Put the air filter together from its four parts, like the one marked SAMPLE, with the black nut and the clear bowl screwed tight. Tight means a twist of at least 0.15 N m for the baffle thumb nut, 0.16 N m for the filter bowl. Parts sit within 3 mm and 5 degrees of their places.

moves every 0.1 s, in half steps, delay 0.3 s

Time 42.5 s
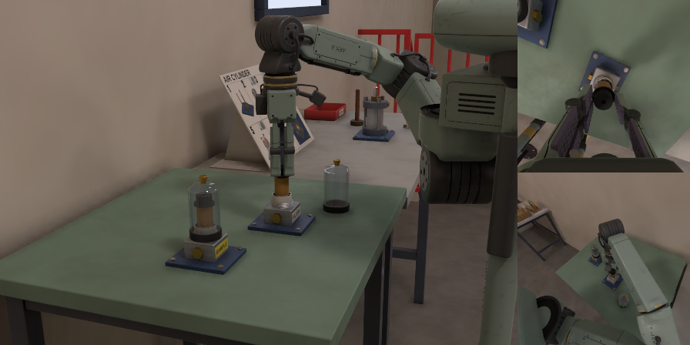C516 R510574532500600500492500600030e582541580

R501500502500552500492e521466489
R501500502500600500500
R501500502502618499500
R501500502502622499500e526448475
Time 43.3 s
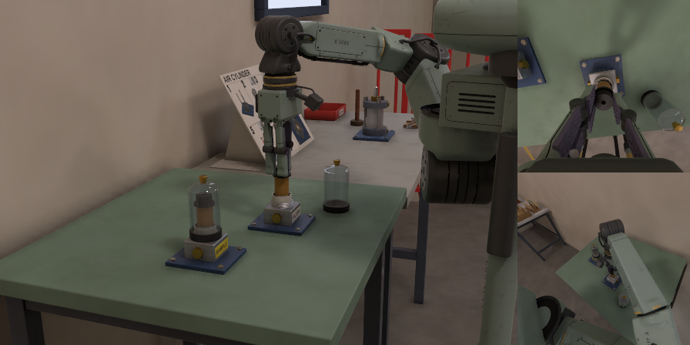C516 R510574532500600500561500579025e588531576

R500500500502618499500e496504502
R499500498500618500500e496504502
R497500499500616500500e496502502
R497500499500620500500e499494498
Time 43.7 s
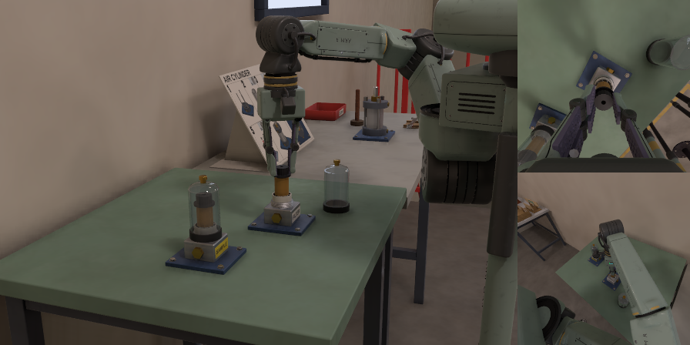C516 R511574532500600500600500502025e589529575

R497500499500616500500e501494497
R497500499500618500500e497500499
R497500499500618500500e494506502
R496500502500618500500e494506502
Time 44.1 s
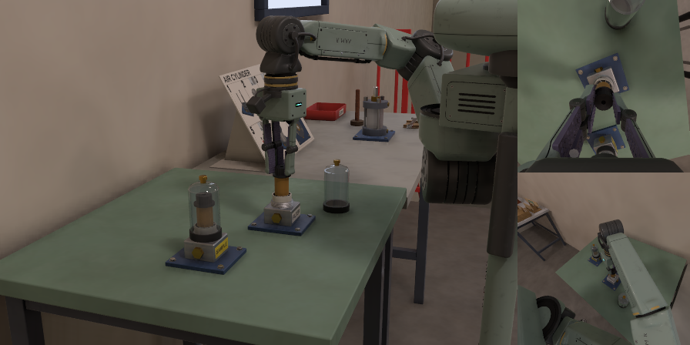C516 R511574532500600500565500424025e589529575

R496500502500620500500e496502502
R496500502500620500500e501494497
R496500502503616501500e501494497
R496500502503620501500e498500501
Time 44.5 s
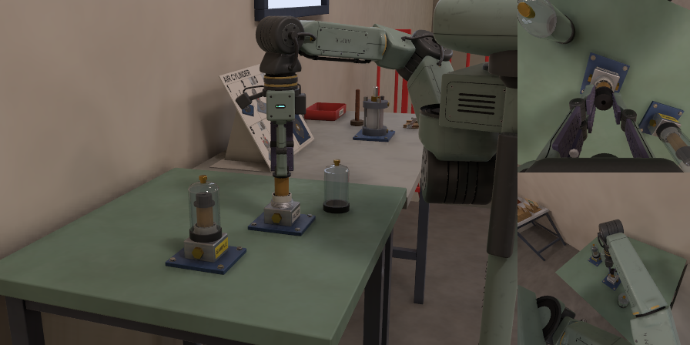C516 R511574532500600500483500401025e588530575

R496500502502620499500e497504503
R497500503500616500500e496504502
R497500503500616500500e506488493
R499500503502608499500e504490494
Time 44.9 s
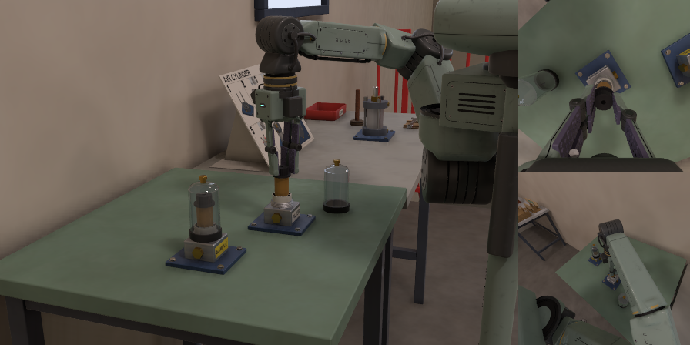C516 R510575532500600500418500443025e588529575

R499500503502570499500e498502501
R499500503500526500500
hold
hold
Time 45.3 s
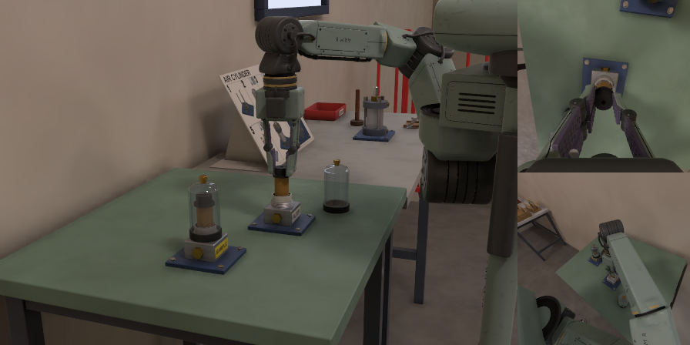C516 R510575532500600500406500535025e589528574

R499500503500488500515
R499500503500472500511
R499500503500438500500
R500500500500402500500
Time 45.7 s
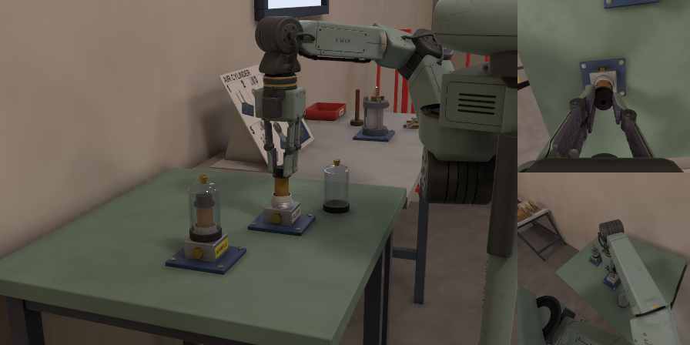C516 R510575532500600500411500546025e588529575

R499500498500388500500e478542518
R499500498500388500500e492512506
R502500499500388500500e496506502
R502500499500386500500e498504501
